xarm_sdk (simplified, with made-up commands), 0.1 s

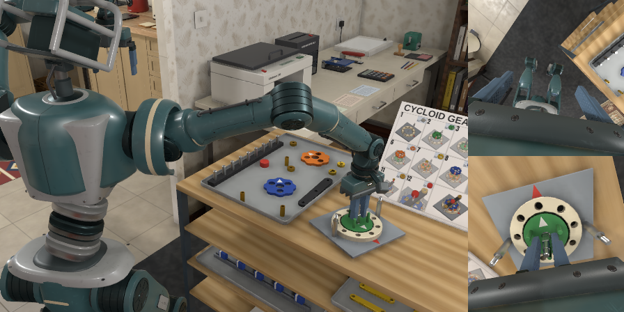R 190 -701 53, -1 0 -100, -65 76 0, 20. L 351 27 372, 0 0 -100, 0 -100 0, 110. Base. Camera -868 -571 780, 86 17 -47, 19 -98 -1
right.set_servo_cartesian([190.5, -701.3, 53.5, 179.8, -0.3, -139.2])
right.set_gripper_position(155)
left.set_servo_cartesian([351.4, 27.3, 371.5, 180.0, 0.0, 0.0])
left.set_gripper_position(850)
base.move(0.0, 0.0, 0.0)

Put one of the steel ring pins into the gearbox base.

right.set_servo_cartesian([190.5, -701.3, 82.6, 179.8, -0.3, -139.2])
left.set_servo_cartesian([351.0, 27.6, 371.9, 180.0, 0.0, 0.0])
base.move(-0.2, -0.1, 0.0)
